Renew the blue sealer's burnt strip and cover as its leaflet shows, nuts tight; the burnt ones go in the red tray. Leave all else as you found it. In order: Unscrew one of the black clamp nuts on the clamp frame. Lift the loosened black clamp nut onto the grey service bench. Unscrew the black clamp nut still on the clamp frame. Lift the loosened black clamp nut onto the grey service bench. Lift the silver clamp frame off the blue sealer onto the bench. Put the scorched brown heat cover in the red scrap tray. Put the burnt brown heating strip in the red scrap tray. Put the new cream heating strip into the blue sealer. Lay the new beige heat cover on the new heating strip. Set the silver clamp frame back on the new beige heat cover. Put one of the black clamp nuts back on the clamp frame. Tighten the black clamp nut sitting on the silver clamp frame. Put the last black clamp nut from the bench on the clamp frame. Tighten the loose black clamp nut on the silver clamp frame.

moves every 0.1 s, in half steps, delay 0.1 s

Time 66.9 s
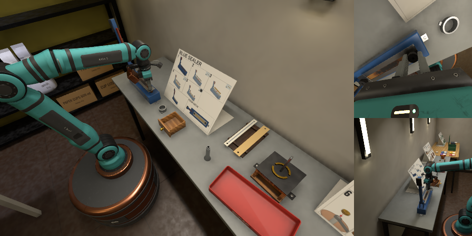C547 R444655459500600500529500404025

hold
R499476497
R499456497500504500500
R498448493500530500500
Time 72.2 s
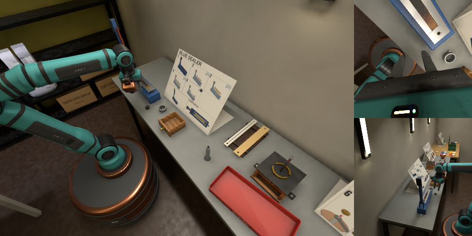C547 R424650451500599514600499505044

R431480653542546499500
R456482664542546496500
R479486671542544494500
R494494673539542493500
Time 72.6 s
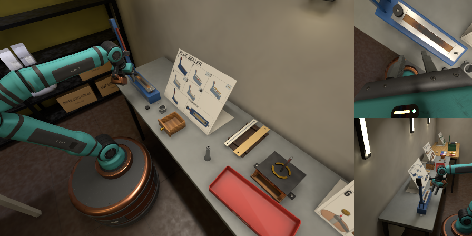C547 R413647474508594533598498480044

R504516651532532495500
R510540620524522495500
R510552583
R510552554
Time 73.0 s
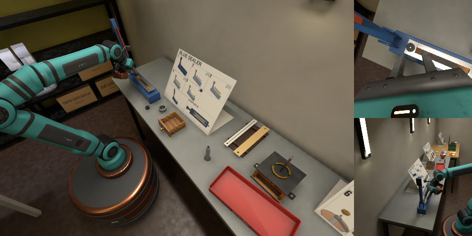C547 R414649496518588544593500464044

R507538529
hold
hold
hold
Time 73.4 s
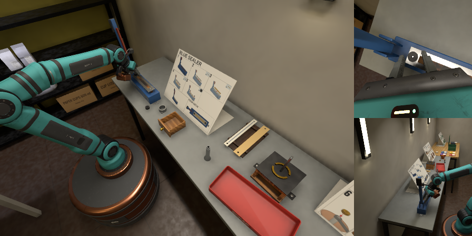C547 R415655502519587546593500463044

hold
hold
R498498501500488500460
R498498501500472500460
R498498501500448500460
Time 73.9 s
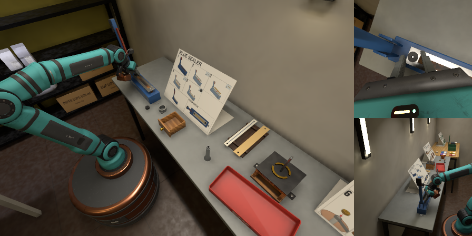C547 R415655502517587547594500465029

R498498501500430500500
R498498501500416500500
R498498500500404500500
R496498500502392500500
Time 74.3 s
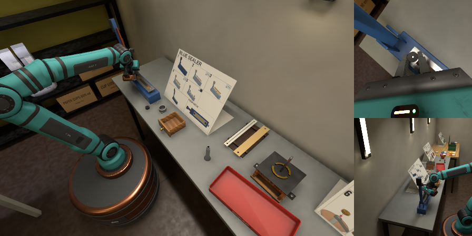C547 R415655502499587549600501500025

R496498500502380500500
R496498499502368498500
R496498499503360499500
R495498497503356499500
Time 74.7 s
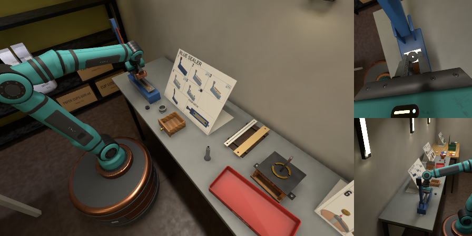C547 R415655502470587539580501560025

R494498497503354500500
R495498496501352502500
R496498495501352502500
R495500495501352504500
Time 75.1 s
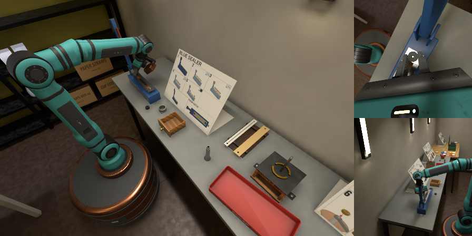C547 R415655501452587507515501599024

R496500494500358504500
R497500495499370504500
R498498495499396502500
R497498496499434502500
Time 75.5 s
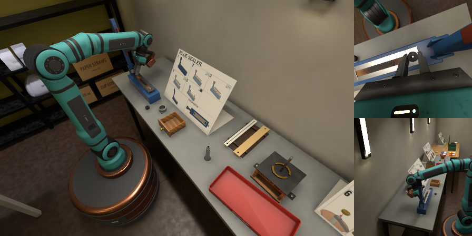C547 R415655501457587475451500587024

hold
hold
hold
hold
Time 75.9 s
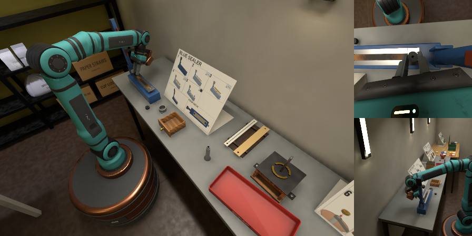C547 R415655501466587464428500570024

hold
R496500496499512501512
R496500496499530501500
R497500497500568500500
R499498499500604500500
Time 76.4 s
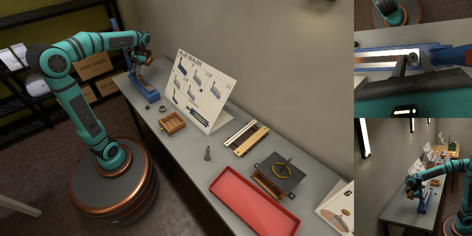C547 R414655501464587465432500573036

R499498502500630500500
R499496502502642501500
R499496504502646501500
R499496504502648500500
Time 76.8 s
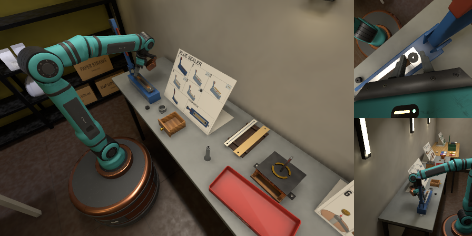C547 R414656501450587496493500600036

R500498502500648500500
R502498501500648500500
R503498501500646500500
R503498500502640499500
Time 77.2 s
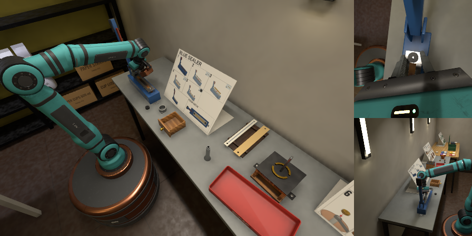C547 R414656502462587532566501575036

R503498500501630499500
R503498499501618498500
R503496499501608498500
R502496499502600499500
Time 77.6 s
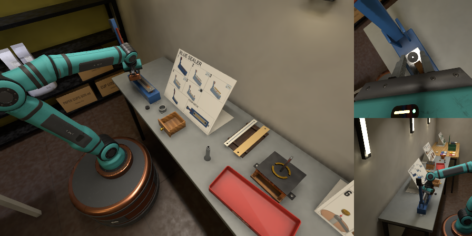C547 R415656502491587549599501516036

R500496498502594498500
R500494498502576498500
R500496500502550500500
R500496500
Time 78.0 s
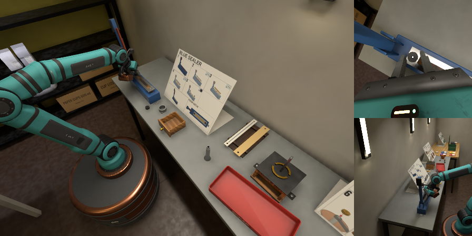C547 R415655502515587547595500469036

hold
hold
hold
hold
R497498499500486500464
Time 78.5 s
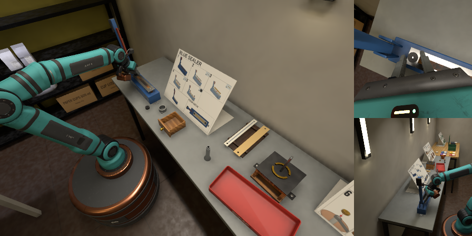C547 R415655502519587547593500462036

R497500499500472500500
R497500499500448500500
R497500499499430498500
R498500499499416498500
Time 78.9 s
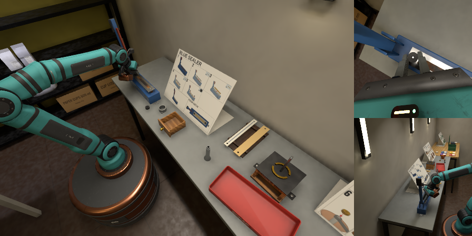C547 R415655502513587548596501473025

R498500498500404498500
R496500498500392500500
R496500498500380500500
R497500497500368500500
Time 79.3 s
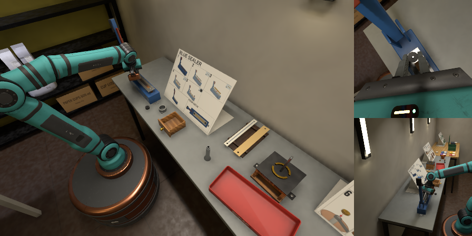C547 R415655502485587547596501528025

R494500498503360499500
R495500497503354499500
R496500496503352500500
R495500496503352500500
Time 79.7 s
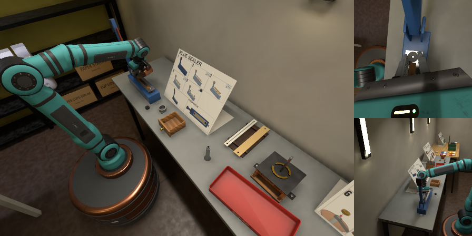C547 R415655502458587525552501585024

R496500495501352502500
R497500495500352502500
R498500494500358502500
R497500493499370504500
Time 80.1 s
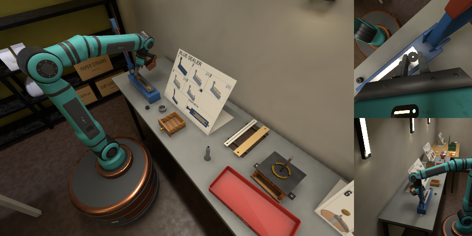C547 R415655501453587488476501597024

R498500495499396504500
R497500496498434503500
hold
hold
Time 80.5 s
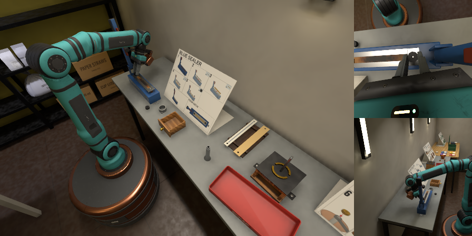C547 R415655501465587465430501572024

hold
hold
hold
R499500496500512500512
R497500497500530500500
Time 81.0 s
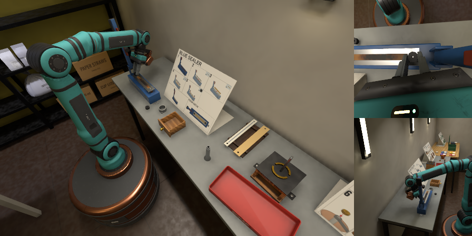C547 R415655501465586464428500570024

R497500497500568500500
R497498500501604499500
R497498500500630500500
R499496502502642501500
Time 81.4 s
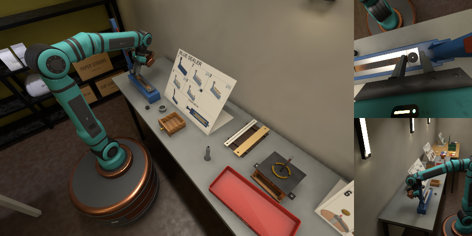C547 R414656501457587474449501586036

R499496502502646501500
R499496504502648500500
R500498502500648500500
R500498502500648500500
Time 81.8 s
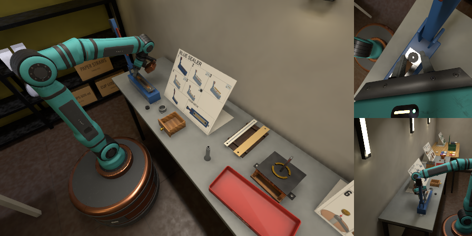C547 R414655501451587511523500597036

R503498501500644500500
R503498500502640499500
R503498500501630499500
R503498499501620498500
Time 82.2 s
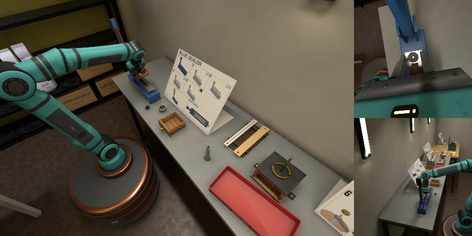C547 R415655502472587541584501554036

R503496499501610498500
R502496499500600498500
R502496498502594498500
R500494500502576498500
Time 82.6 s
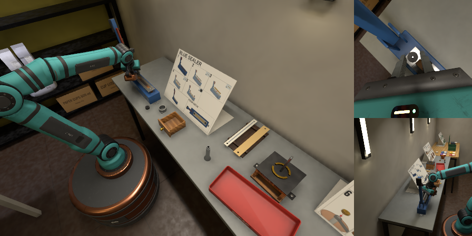C547 R415656502498587549600501502036

hold
R500496500502524499500
hold
hold
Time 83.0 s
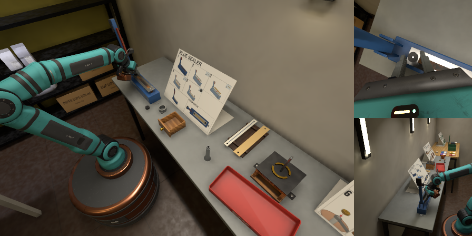C547 R415655502518587546593500464036

hold
hold
R497498499500486500464
R497498497500472500500
R497500499500448500500
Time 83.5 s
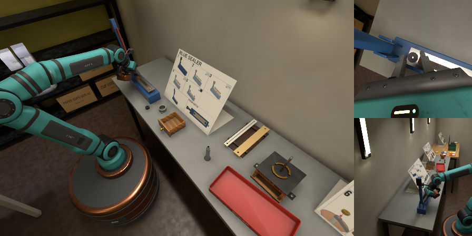C547 R415655502518587547593500464028

R497500499500430500500
R497500497500416500500
R496500499500404500500
R496500498500392498500
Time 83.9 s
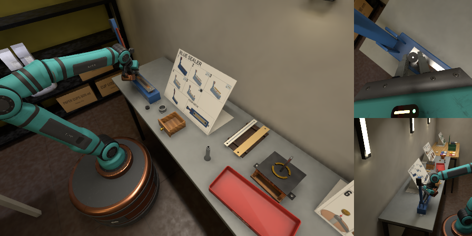C547 R415655502502587550600501494025

R496500498500380498500
R497500497500368498500
R494500498501360498500
R495500497502354501500
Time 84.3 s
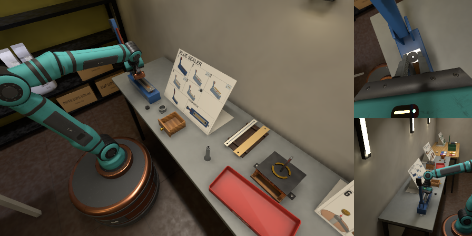C547 R415655502478587544590501544024

R496500496501352501500
R495500496501352502500
R496500495501352502500
R497500495500352502500
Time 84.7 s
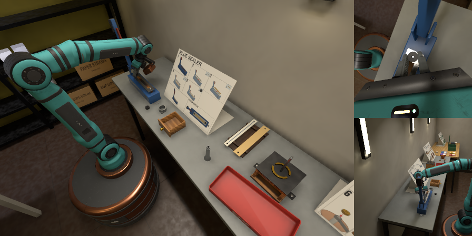C547 R415655501452587512525501597024

R496500494500358504500
R497500493499370504500
R498500495499396504500
R497500496501434503500
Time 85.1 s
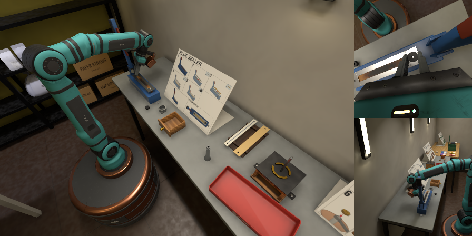C547 R415655501457587475451501587024

hold
hold
hold
hold
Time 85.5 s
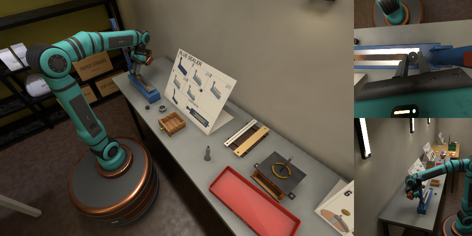C547 R415655501466587464429500570024

hold
R496500496499514501512
R496500496500534500500
R497500497500576500500
R497498500500616500500
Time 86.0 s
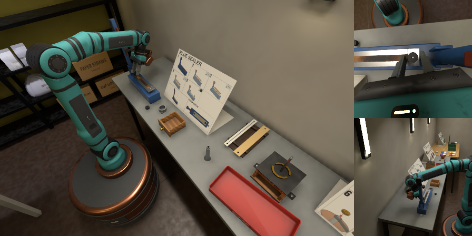C547 R414655501464587466432501573036

R499498502502646501500
R498496504502660501500
R499496504502666501500
R502496504500666500500
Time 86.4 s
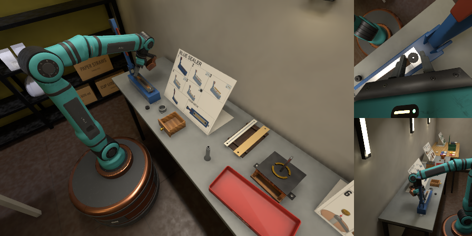C547 R414656501450587496492500600036

R503496504500662500500
R503496501502658499500
R503498501502646499500
R503498500501632499500
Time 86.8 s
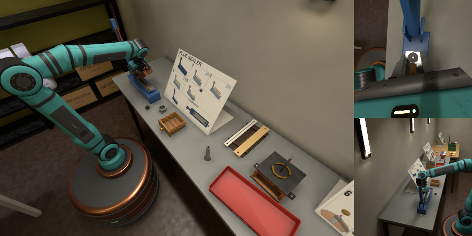C547 R414655502461587530563501578036

R503498499501620498500
R503496499501608498500
R502496499502600499500
R500496498502586498500
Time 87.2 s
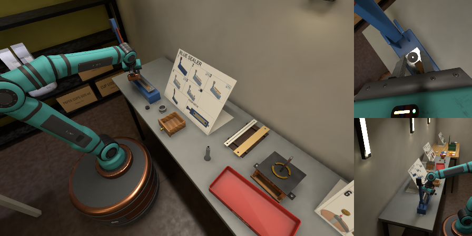C547 R415656502491587548598501518036

R500496500502560498500
hold
hold
hold
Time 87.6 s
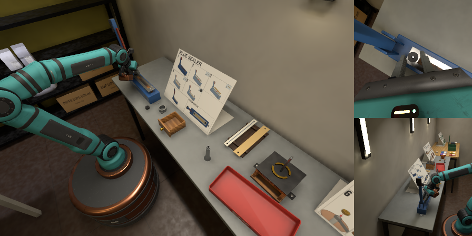C547 R415655502513587548596500473036

R499498498
hold
R499498498500496500464
R499498498500482500500
R498498499500464500500
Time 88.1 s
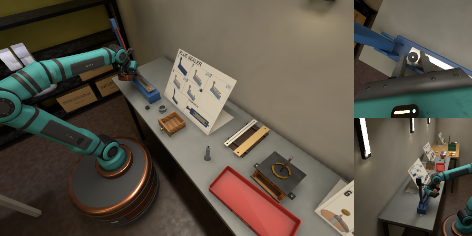C547 R415655502514587548596500472030

R498498499500440500500
R498498498500422500500
R498498498500408500500
R496498498500394500500
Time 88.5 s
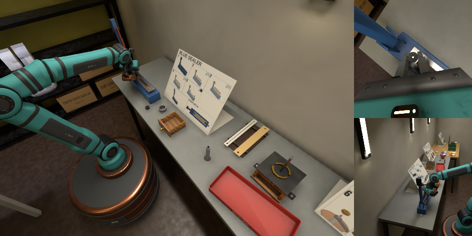C547 R415655502502587549600500497024

R496498498500382500500
R495498497502366500500
R495498496502352501500
R495498497502342501500
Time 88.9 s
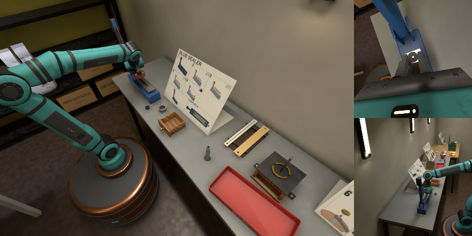C547 R415655502473587541585501553024

R496498496501336501500
R497498495501334502500
R498498494501334502500
R497498494501340504500
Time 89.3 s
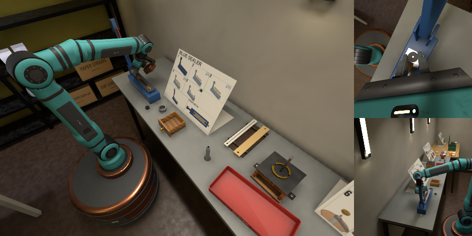C547 R415655501452587507516501599024

R498498494500354504500
R497498495499384504500
R498498495500426504500
hold
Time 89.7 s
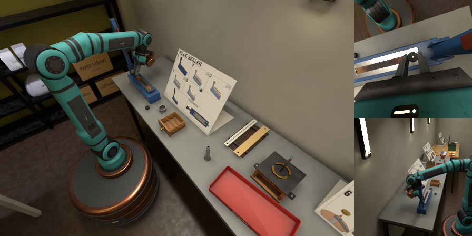C547 R415655501459587473447501585024

R498498496500486503500
hold
hold
hold
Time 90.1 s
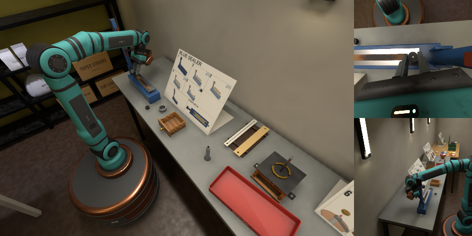C547 R415655501465587464428500570024

R499498496500514500512
R497500497500534500500
R497500497500576500500
R497500500500616500500
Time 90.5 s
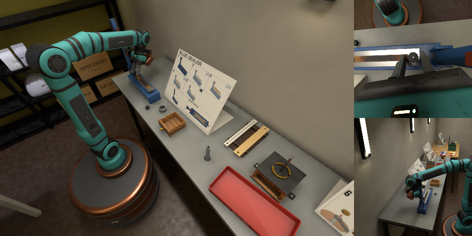C547 R415655501464587466432500573036

R497498500502646501500
R498496504502660501500
R499496504502666501500
R500496504500666500500
